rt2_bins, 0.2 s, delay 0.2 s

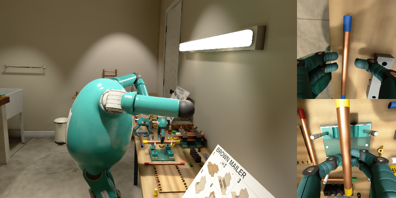R 329 -51 98, -1 -2 -100, 15 99 -2, 15, tips 0 -17 145, 12 15 146, -12 15 146. L 266 232 23, -16 2 -99, 98 -14 -16, 30, tips 0 24 129, 12 -23 131, -12 -23 131. Base. Camera -98 -1307 607, 25 95 -19, 97 -25 3

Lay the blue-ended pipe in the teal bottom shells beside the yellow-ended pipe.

0 128 128 127 128 128 128 254 128 128 128 128 128 128 128 128 128 128 128 128 128 128 128 195 128 128 128 128 128 128 128 128 128 128 128 128
